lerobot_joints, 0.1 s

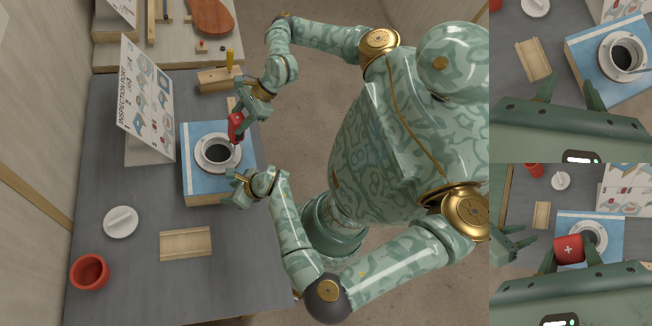R joints 67 49 -61 134 88 -109 -88, 443 -162 328, 55 17 -82, 30 -95 1, 42. L joints 85 24 -102 109 66 -72 -97, 477 3 213, 47 -30 -83, -56 -83 -2, 50. Torso joints 422. Base. Camera 547 392 1091, -13 -48 -87, -99 14 7
{"right_j1.pos": 67.0, "right_j2.pos": 49.4, "right_j3.pos": -60.8, "right_j4.pos": 134.1, "right_j5.pos": 87.6, "right_j6.pos": -109.0, "right_j7.pos": -88.0, "right_grip.pos": 38, "left_j1.pos": 84.6, "left_j2.pos": 24.2, "left_j3.pos": -101.6, "left_j4.pos": 108.9, "left_j5.pos": 65.6, "left_j6.pos": -71.8, "left_j7.pos": -96.6, "left_grip.pos": 45, "t1.pos": 421.5, "forward.pos": 0.0, "left.pos": 0.0, "turn_left.pos": 0.0}

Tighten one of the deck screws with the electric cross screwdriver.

{"right_j1.pos": 66.2, "right_j2.pos": 48.3, "right_j3.pos": -60.6, "right_j4.pos": 133.9, "right_j5.pos": 86.8, "right_j6.pos": -107.2, "right_j7.pos": -90.9, "right_grip.pos": 27, "left_j1.pos": 84.6, "left_j2.pos": 24.2, "left_j3.pos": -101.6, "left_j4.pos": 109.0, "left_j5.pos": 65.6, "left_j6.pos": -71.8, "left_j7.pos": -96.6, "left_grip.pos": 45, "t1.pos": 421.6, "forward.pos": 0.0, "left.pos": 0.0, "turn_left.pos": 0.0}
